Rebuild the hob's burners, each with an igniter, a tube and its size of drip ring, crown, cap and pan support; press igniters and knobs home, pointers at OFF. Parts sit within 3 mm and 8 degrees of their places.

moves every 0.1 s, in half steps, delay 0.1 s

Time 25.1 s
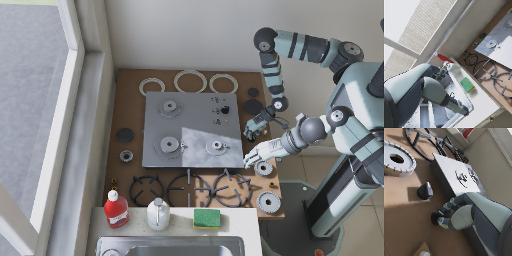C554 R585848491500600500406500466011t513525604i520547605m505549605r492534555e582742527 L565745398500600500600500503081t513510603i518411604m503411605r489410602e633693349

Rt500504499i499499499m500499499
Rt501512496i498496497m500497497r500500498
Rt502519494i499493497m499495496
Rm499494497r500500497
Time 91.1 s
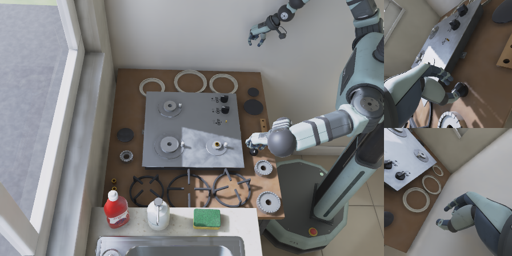C554 R587796582500600500401500514014t513521605i513558605m505536562r492534555e645687573 L586843473500600500595500470027t512480604i520440605m506441605r492466556e584749417

L500522500e498506513
L500514500e498506507
hold
hold
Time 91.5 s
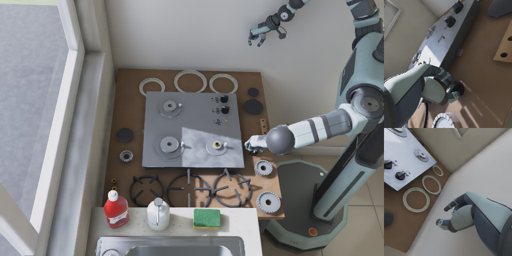C554 R587796582500600500401500514014t513521605i513558605m505536562r492534555e645687573 L586848473499600500595501468027t512480604i520440605m506441605r492466556e583750419

hold
L503498500t500499500i500501500m500501500
Lt500496500i500505500m500504500
hold
Lt500496500i500505500m500504500
Lt500496500i500505500m500504500
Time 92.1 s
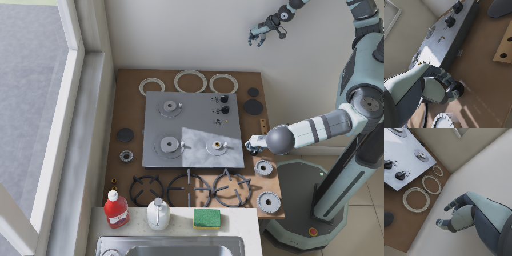C554 R587796582500600500401500514014t513521605i513558605m505536562r492534555e645687573 L586848473499600500595501468020t512477604i520445605m506444605r492466556e583750419

Li500505500m500504500
Lt500497500i500505500m500504500
Lt500496500i500505500m500504500
Li500505500m500504500
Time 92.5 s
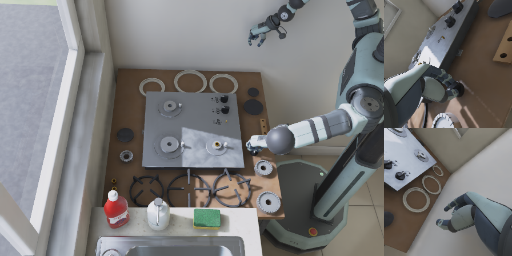C554 R587796582500600500401500514014t513521605i513558605m505536562r492534555e645687573 L586848473499600500595501468012t512474604i520450605m506449605r492466556e583750419

Lt500498500m500505500
Li500502500m499500500
Lt501492497i499503498m499502498r500500499
Lt502485495i499506497m499504497r500500497
